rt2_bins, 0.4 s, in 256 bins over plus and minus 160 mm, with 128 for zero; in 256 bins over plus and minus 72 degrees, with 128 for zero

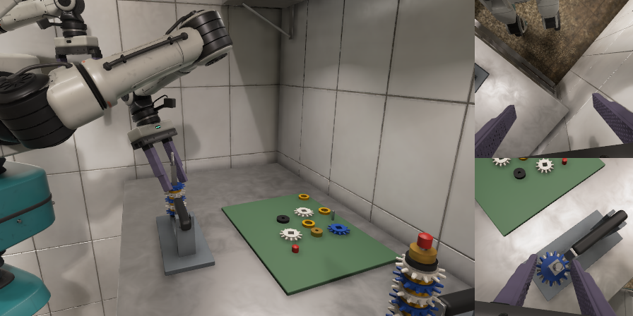R 374 -245 981, -2 -42 -91, -100 5 0, 56. L 427 107 1200, 0 0 -100, 0 100 0, 128. Base. Camera -247 -697 1272, 88 38 -29, 39 -92 -1

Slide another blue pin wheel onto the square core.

0 128 128 128 128 128 128 121 128 128 128 128 128 128 0 128 128 128
